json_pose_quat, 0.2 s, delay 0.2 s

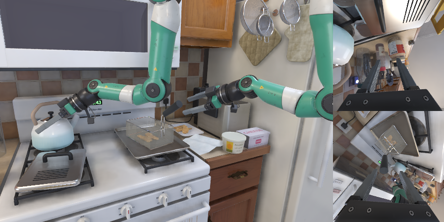R 126 140 261, 21 89 -40, -85 -4 -53, 65. L -154 607 183, -54 63 -56, -79 -60 8, 46. Base. Camera -652 -79 446, 90 36 -25, 38 -93 2
{"right": {"position": [0.126, 0.140, 0.261], "rotation": [0.514, -0.693, 0.466, 0.196], "gripper": 0.065}, "left": {"position": [-0.154, 0.607, 0.183], "rotation": [0.174, -0.782, 0.411, 0.435], "gripper": 0.046}, "base": [0.000, 0.000, 0.000]}

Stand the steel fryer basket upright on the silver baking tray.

{"right": {"position": [0.111, 0.106, 0.271], "rotation": [0.513, -0.700, 0.452, 0.207]}, "left": {"rotation": [0.175, -0.782, 0.411, 0.435]}}
